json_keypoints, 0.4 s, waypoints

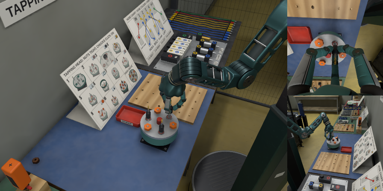R 93 448 135, 0 0 -100, -95 -31 0, 13, tips 0 -15 152, 13 8 151, -13 7 152. Base. Camera -535 771 846, 70 -23 -68, -32 -95 -1
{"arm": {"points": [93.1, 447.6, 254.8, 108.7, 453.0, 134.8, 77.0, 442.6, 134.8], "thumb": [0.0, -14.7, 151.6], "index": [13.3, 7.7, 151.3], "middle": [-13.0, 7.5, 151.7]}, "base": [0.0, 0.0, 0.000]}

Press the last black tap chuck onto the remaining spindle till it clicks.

{"arm": {"points": [93.1, 449.5, 251.0, 102.3, 452.8, 130.9, 83.3, 446.6, 131.0], "thumb": [0.0, 5.0, 140.6], "index": [-10.5, -6.2, 134.5], "middle": [11.9, -7.4, 133.8]}}
